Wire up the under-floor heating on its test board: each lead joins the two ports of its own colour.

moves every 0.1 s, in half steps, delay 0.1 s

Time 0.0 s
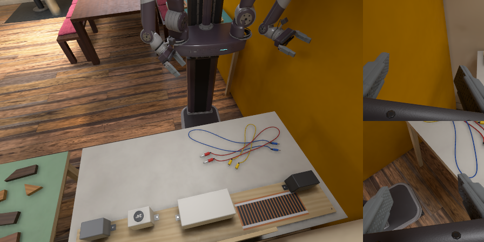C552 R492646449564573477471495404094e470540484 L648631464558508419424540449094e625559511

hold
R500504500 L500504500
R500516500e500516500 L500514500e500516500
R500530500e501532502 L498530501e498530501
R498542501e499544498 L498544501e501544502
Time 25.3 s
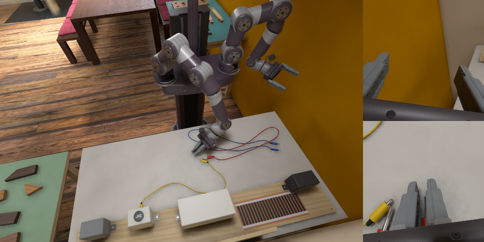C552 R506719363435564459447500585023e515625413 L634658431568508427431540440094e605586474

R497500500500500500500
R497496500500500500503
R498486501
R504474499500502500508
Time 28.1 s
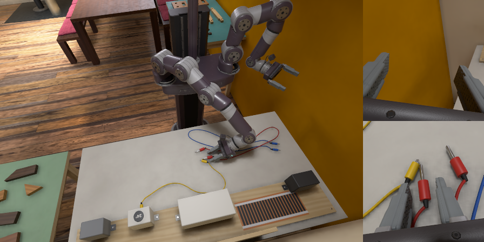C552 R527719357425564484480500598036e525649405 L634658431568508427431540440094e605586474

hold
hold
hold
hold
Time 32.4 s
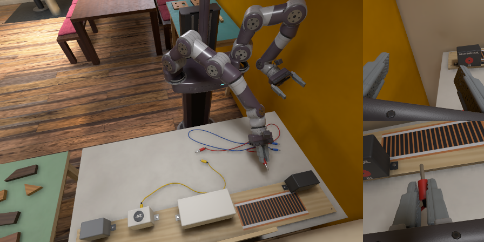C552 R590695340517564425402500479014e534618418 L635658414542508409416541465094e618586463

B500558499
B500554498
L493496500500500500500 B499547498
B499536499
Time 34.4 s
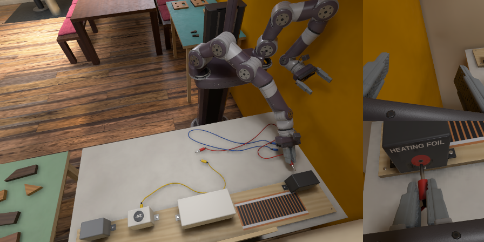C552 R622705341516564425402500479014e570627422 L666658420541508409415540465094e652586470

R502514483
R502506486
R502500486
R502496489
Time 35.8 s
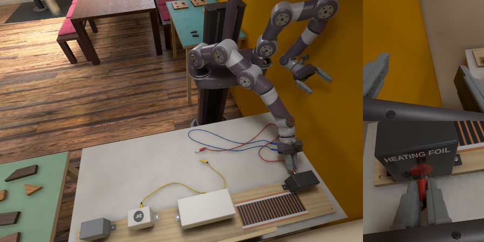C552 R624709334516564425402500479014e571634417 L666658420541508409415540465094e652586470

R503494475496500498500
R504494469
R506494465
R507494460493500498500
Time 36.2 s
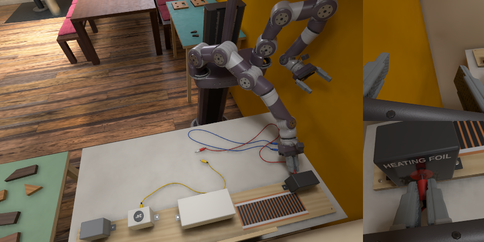C552 R624709332516564425402500479014e572636415 L666658421541507409415540465094e652586470

R507496462
R505494471
hold
R503494478
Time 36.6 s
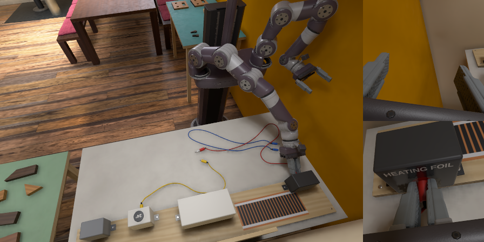C552 R625709329516564425402500479014e572637413 L666658421541507409415540465094e652586470

R500496490496498498500
R497498502499498498500
R496498505
hold
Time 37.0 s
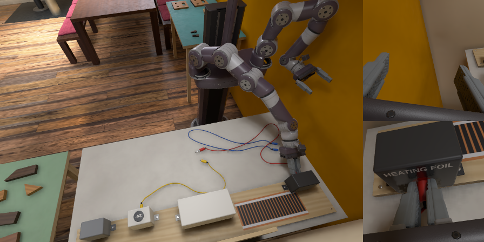C552 R625709329516564425402500479014e572636414 L666658420541508409415540465094e652586470

hold
hold
R498498504500500500515
hold
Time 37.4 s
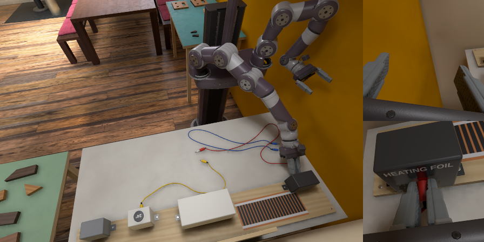C552 R625709329517564425402500479014e572636414 L666658420541508409415540465094e652586470

hold
R497498502
R497498502
R496490505
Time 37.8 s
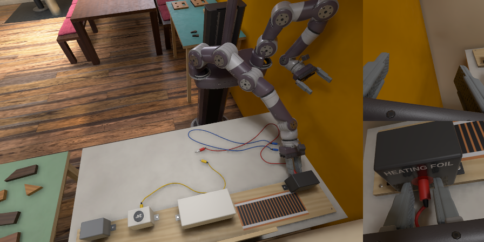C552 R624709330516564425402500479029e572636414 L666658420541508409415540465094e652586470

R494480512500500500503
R484466519500504500500
R471460525500512500504
R450462523498526501500
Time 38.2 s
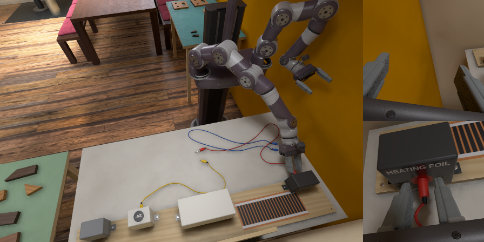C552 R623705332516564425402500480032e571632416 L666658420541508409415540465094e652586470

R429472519498540501503
R408484514498554501500
R393492511500564503504
R386498511500568503500
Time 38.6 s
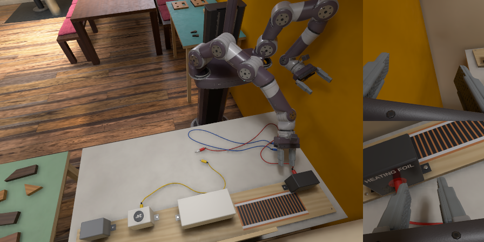C552 R607699336491563423401500512043e570624419 L666658420541508409415540465094e652586470

R385496514500568503503
R386496516500568503500
R386496516500568503504
R388498517498568504500
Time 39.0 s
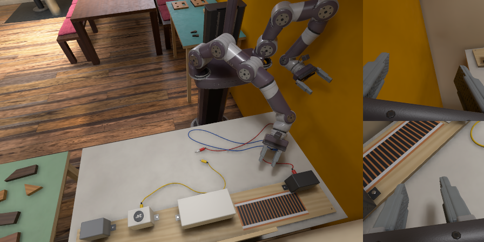C552 R587699338460563433414499551046e569624417 L666658420541508409415540465094e652586470

R389498519498568504503
R390498520498568501500
R393496521498568501504
R394498522500568503500
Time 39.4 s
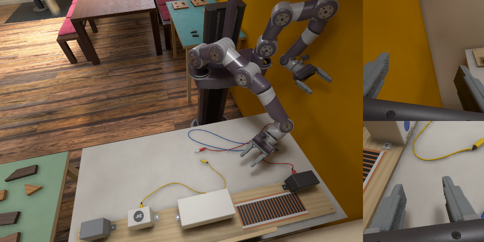C552 R561699342431562463453500588057e563628409 L666658420541508409415540465094e652586470

R395500524500568503500
R400504523500566503500
R406510521500564503500
R419520519498554501500
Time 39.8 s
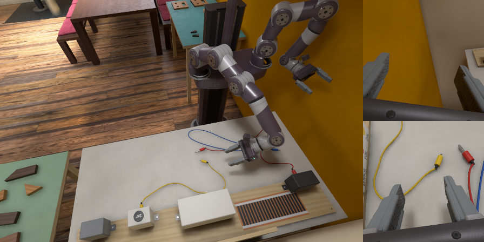C552 R543699346421561495493499600057e557633402 L666658420541508409415540465094e652586470

R432524516498544501503
R452520513498532501500
R470514510501520502500
R486506505500510500500
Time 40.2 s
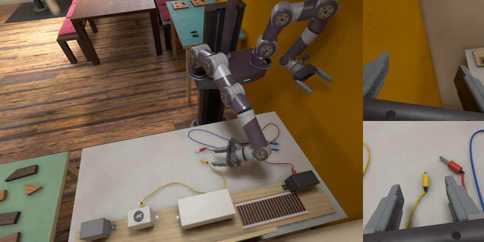C552 R529704350423560521526500596060e549641395 L666658420541508409415540465094e652586470

R494502502
hold
hold
hold
hold
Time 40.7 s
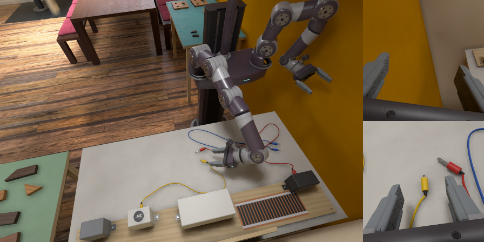C552 R527705350424560524531500595060e547643394 L666658420541508409415540465094e652586470

R490508503500500500493
R478522507500502500478
R464538509500506500500
R458546511500506500496
R464548509500504500500
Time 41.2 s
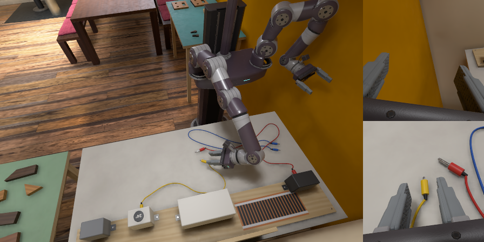C552 R522711351425560527533500594034e544647394 L666658420541508409415540465094e652586470

R478542507500502500500
R489528506
R497516502
hold
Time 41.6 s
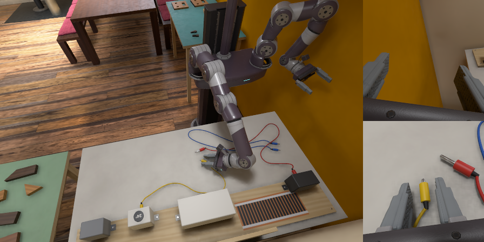C552 R518718352425560528535500594034e542652394 L666658420541508409415540465094e652586470

hold
R498502501499500498466
hold
hold
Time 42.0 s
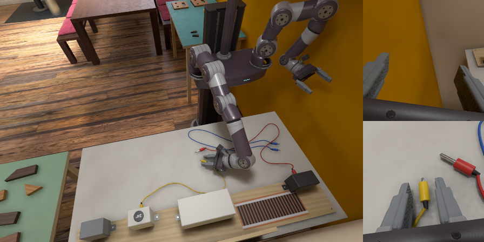C552 R518719352425560527535501594013e542653394 L666658420541508409415540465094e652586470

hold
hold
hold
R500490500502494499500
R502478499502486499500
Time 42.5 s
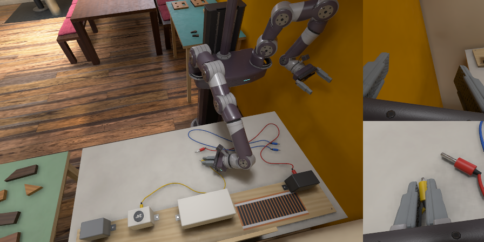C552 R518719352425560527535501594012e542653394 L666658420541508409415540465094e652586470

R505458494500472500500
R511444492500460500500
R520440487500448500500e519412538 Le498500501
R531448484500442500500
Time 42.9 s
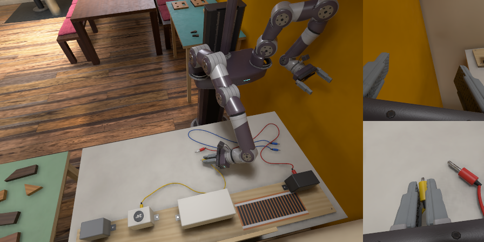C552 R519712350421560513516500599012e545639396 L666658420541508409415540465094e652586470

R543466477500438500500
R553480475502438499500
R559488473502436499500
R561490474499436498500
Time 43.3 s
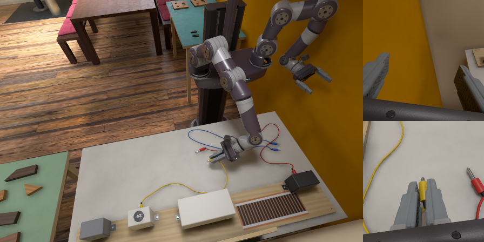C552 R530704345425560473466500594012e550623408 L666658420541508409415540465094e652586470

R562492476499436498500
R565490476499436498500
R566492478500434500500
R566492478502434499500
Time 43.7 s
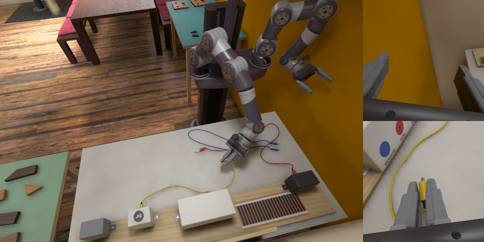C552 R542702340442560445431500573012e551619413 L666658420541508409415540465094e652586470

R567492479500436497500
R567492479500434497500
R567496477499434498500
R565500473499436498500
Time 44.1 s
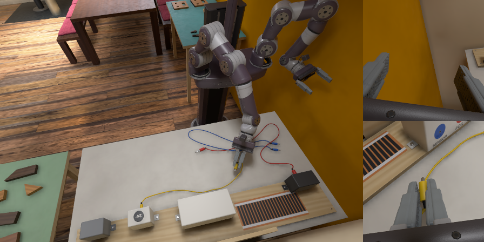C552 R557701335473560425406500533013e548615418 L666658420541508409415540465094e652586470

R556504475500442497500
R549506478500448497500
R535504483499462498500
R520502490499476498500
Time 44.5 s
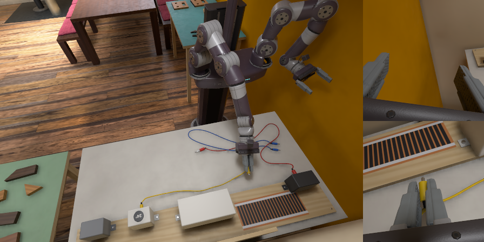C552 R570702330507560421400500490013e542618419 L666658420541508409415540465094e652586470

R508498494499488498500
hold
hold
hold
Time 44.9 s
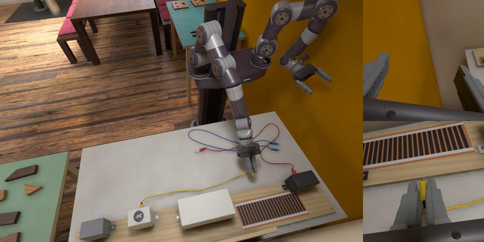C552 R573703328517560422402500479013e540621420 L666658420541508409415540465094e652586470

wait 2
B500494500
B500484500
B500472500
R490500500 B500461500
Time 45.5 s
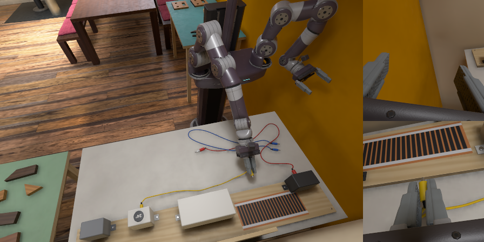C552 R571702328516560422402499479013e537621419 L664658420541508409415540465094e649586470

B500451500
B500444500
B500438500
B500435499
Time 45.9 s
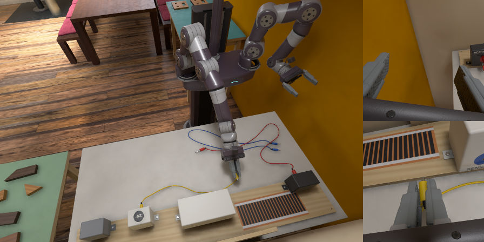C552 R550703324516560422402500479013e518622416 L644658416541508409415540465094e630586466

B500432499
B500432500
B500435500
B500441500
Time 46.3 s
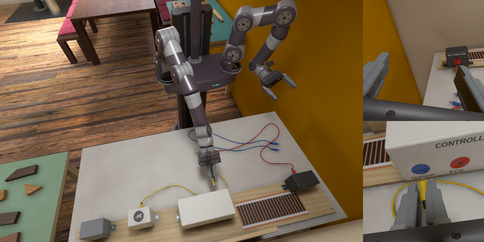C552 R519703318517560422402500479013e484622409 L612658409541508409415540465094e596586459

B500446499
B500454500
B500464500
B500474500
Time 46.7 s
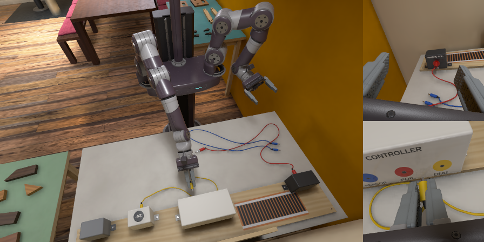C552 R499703314517560422402500480013e468622405 L593658405541508409415541465094e580586455

B500486500
hold
hold
hold
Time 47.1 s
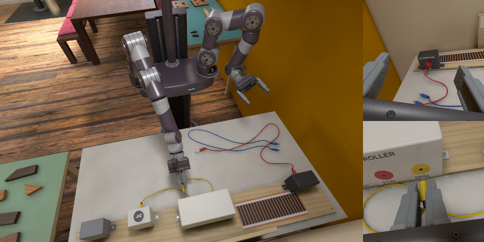C552 R492703312517560422402500479012e461622404 L586658404541508409415540465094e573586454

hold
hold
R497508492
R500520483
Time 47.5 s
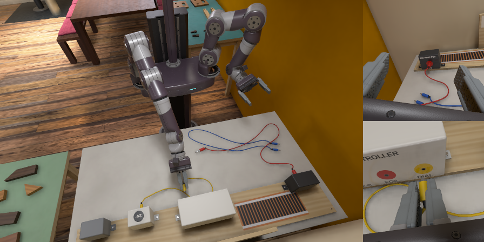C552 R493703312516560422402500480012e461622404 L587658404541508409415540465094e573586454

R503526475
R504524472
R502512476
R501502482
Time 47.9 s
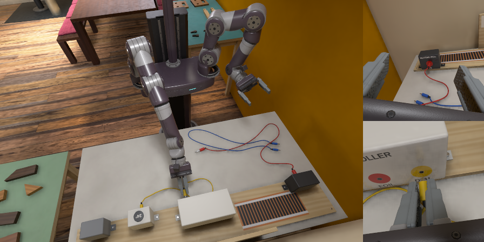C552 R494708307516560422402500480012e462627400 L587658404541508409415540465094e573586454

R502496489
R501496492
R500496490
hold
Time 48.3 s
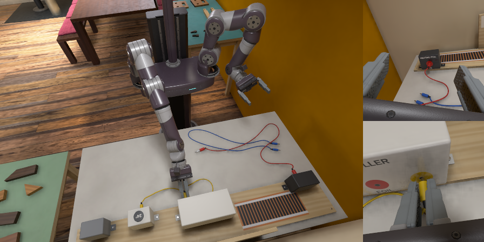C552 R494708305516560422402500479012e463629397 L586658404541508409415540465094e573586454

hold
R498498494
hold
R496498495
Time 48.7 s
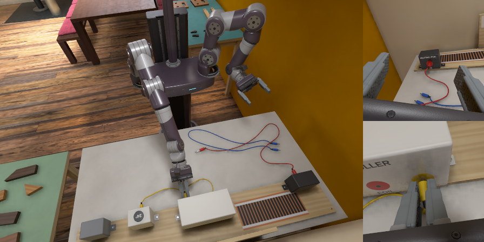C552 R494708304517560422402500479012e463629397 L587658404541508409415540465094e573586454

R497496492497500500500
R499494486
R500494480496502498500
R501494474
R503494470
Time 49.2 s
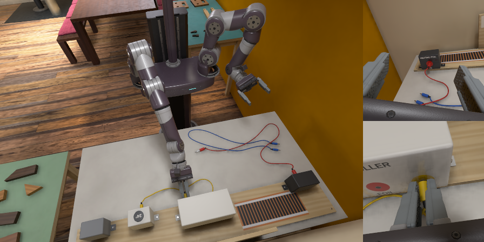C552 R494708304517560422402500479012e463629397 L586658404541508409415540465094e573586454

R501494472
R503494470
hold
R501494472
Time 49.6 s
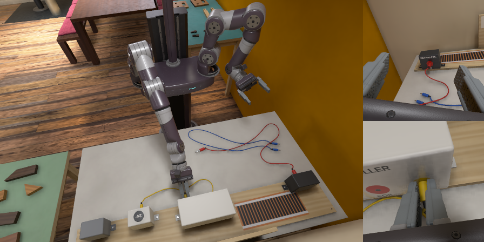C552 R495708303517561422402500479012e463629395 L586658405541507409415540465094e573586454

R499496486494500499500
R496496498497500500500
R496498501
R496498501
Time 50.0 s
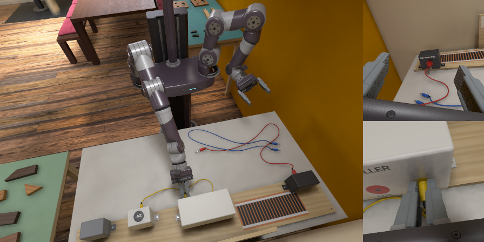C552 R495708303517560422402500479012e463629396 L587658404541508409415540465094e573586454

hold
hold
R496498501500502500514
hold
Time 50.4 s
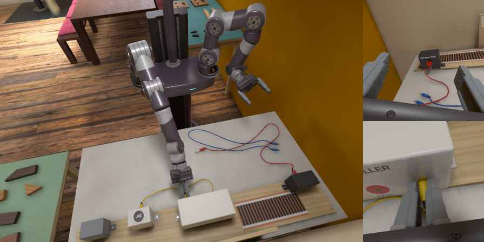C552 R495708303517560422402500479012e463629397 L587658404541508409415540465094e573586454

hold
hold
R498496501
R498490507
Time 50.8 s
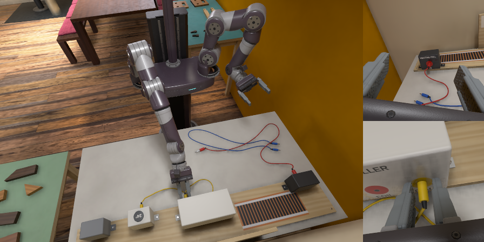C552 R494708303516560422402500480026e463629396 L586658404541508409415540465094e573586454

R497482512500500500504
R497470525500504500500
R501462537500510500509
R511464554500520500500
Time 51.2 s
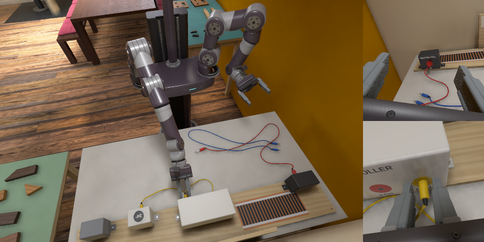C552 R494705305516560422402500481026e463625398 L586658404541508409415540465094e573586454

R521472567500532500514
R531484577500544500500
R537492585500554503505
R539498591500560503500
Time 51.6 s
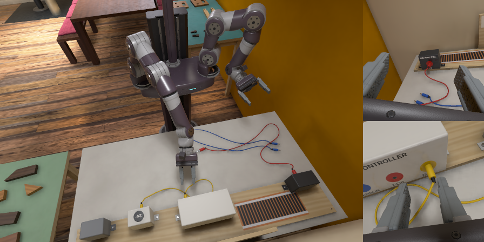C552 R499699318499560420400501502040e471615404 L586658404541508409415540465094e573586454

R540500595501560502505
R541500597501560502500
R542500599500560500505
R545500599500560500500
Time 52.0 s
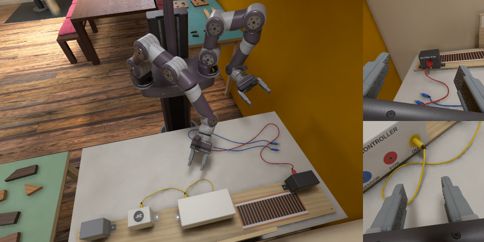C552 R509699340462560429412501548055e492618412 L587658404541508409415540465094e572586454

R545502599500560500504
R544508597503558500500
R542516591503552500500
R536522578500544500500
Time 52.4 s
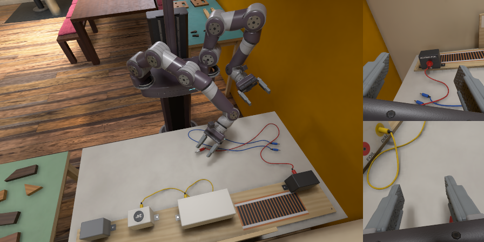C552 R519700360437560451439500579059e505631416 L587658404541508409415540465094e572586454

R528526564500538500500
R517522545500528500500
R510516530500516500500
R502508516
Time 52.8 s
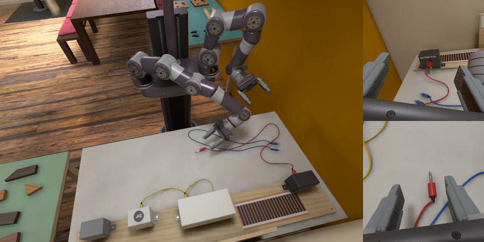C552 R524704370427560467458500591059e509644417 L587658404541508409415540465094e572586454

R498502507500502500500
hold
hold
R490510497500500500494
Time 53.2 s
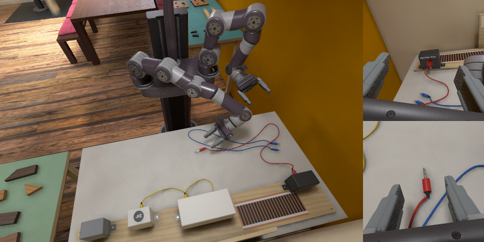C552 R525705372426560469461500592059e509648417 L587658404541508409415540465094e572586454

R481522494500500500480
R467536490
R463546488500500497496
R468548491
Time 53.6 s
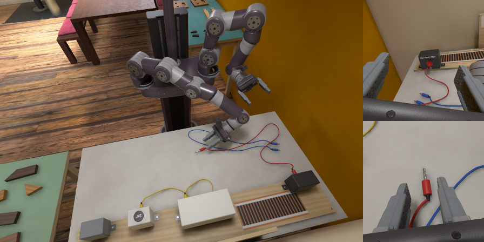C552 R522710371426560469461500592039e508648416 L587658404541508409415540465094e572586454

R481540494
R490528500
R496514501
R498504501
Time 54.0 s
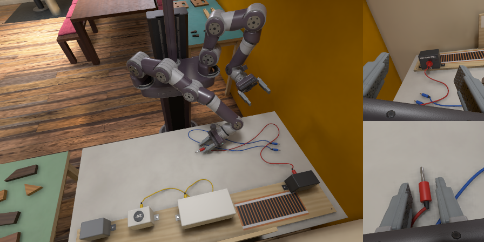C552 R517719369427560469461500592035e506652415 L587658404541508409415540465094e572586454

R498502501
hold
R498502501500498500465
hold
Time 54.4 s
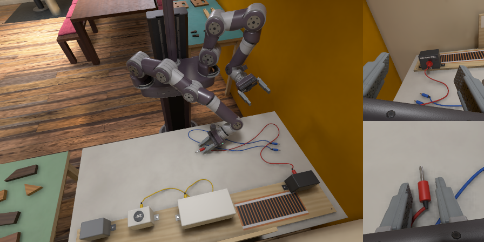C552 R517719369427560469461501592031e506653415 L586658404541508409415540465094e573586454

hold
hold
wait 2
R497494500503496500500
R498482497503492500500
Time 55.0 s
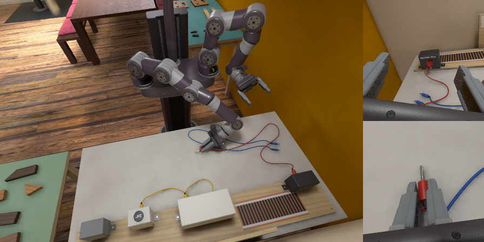C552 R517719369427560468461501592014e506653415 L587658404541508409415540465094e573586454

R498462491500484500500
R496446485499476498500
R495442471500466500500
R493446455500458500500
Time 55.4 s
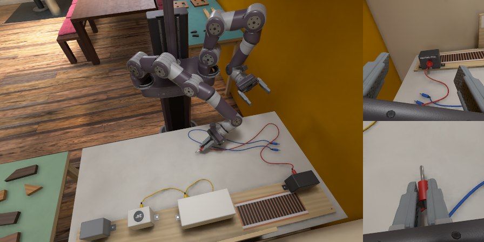C552 R517711366432561458447500585014e504637417 L587658404541508409415540465094e573586454

R492460436500450500500
R491474422500444500500
R491484412500440500500
R492488410499438498500
